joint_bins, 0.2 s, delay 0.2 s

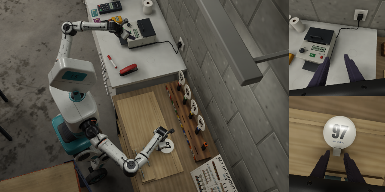R joints 101 77 -108 102 91 -82 -142, 417 -434 64, 0 0 -100, -23 -97 0, 42. L joints 129 46 -107 88 88 -77 -131, 618 291 360, 61 8 -79, 13 -99 0, 44. Torso joints 345. Base. Camera -90 -935 2058, 28 39 -88, 86 -51 4

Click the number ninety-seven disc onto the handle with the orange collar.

121 127 126 127 125 136 128 84 128 128 128 128 128 128 128 88 128 128 128 128
